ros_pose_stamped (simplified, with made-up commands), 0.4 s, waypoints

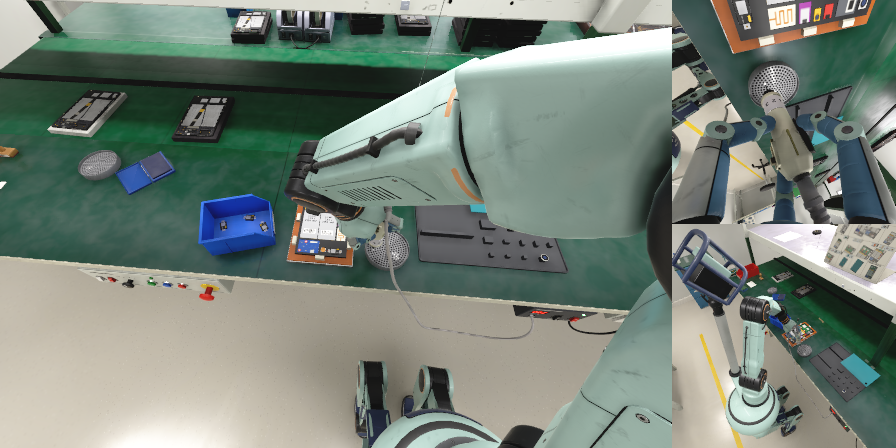R 354 157 146, 27 -40 -87, 71 -53 47, 30, tips 0 -19 144, 20 13 145, -22 14 145. Base. Head 5 58. Camera 50 216 636, 53 5 -85, 9 -100 0
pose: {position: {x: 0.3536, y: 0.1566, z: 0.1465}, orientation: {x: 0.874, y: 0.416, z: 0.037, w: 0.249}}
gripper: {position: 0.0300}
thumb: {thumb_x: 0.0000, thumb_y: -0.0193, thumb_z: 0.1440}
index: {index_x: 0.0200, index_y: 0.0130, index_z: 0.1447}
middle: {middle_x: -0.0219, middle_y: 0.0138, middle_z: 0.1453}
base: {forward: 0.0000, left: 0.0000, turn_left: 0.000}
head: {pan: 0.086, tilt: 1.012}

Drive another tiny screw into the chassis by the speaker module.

pose: {position: {x: 0.3525, y: 0.2403, z: 0.1466}, orientation: {x: 0.874, y: 0.416, z: 0.038, w: 0.249}}
gripper: {position: 0.0156}
thumb: {thumb_x: 0.0000, thumb_y: 0.0098, thumb_z: 0.1269}
index: {index_x: -0.0174, index_y: -0.0097, index_z: 0.1134}
middle: {middle_x: 0.0165, middle_y: -0.0137, middle_z: 0.1113}
base: {forward: 0.0000, left: 0.0001, turn_left: 0.000}
